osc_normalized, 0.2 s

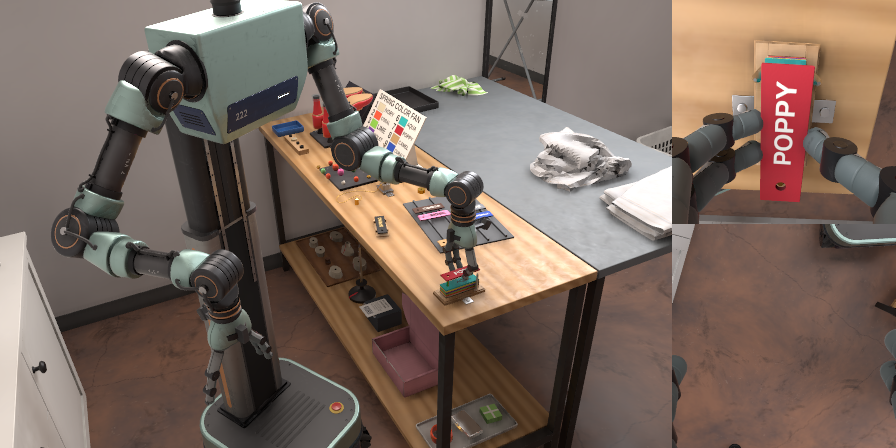R 347 -385 146, 0 0 -100, 0 100 0, 126, tips 0 -75 146, 12 74 147, -12 74 147. L 510 235 71, 0 0 -100, 87 -49 0, 25, tips 0 21 145, 12 -21 146, -12 -21 146. Base. Camera 1056 -906 976, -55 66 -51, 79 60 -7

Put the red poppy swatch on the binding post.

[0.000, 0.000, 0.000, 0.000, 0.000, 0.000, -1.00, 0.000, 0.000, 0.000, 0.000, 0.000, 0.000, 0.000, 0.000, 0.000, 0.002, 0.002, -0.020, 0.000, 0.000, 0.000, 0.84, 0.000, 0.000, 0.000, 0.000, 0.000, 0.000, 0.000, 0.000, 0.000, 0.000, 0.000, 0.000]
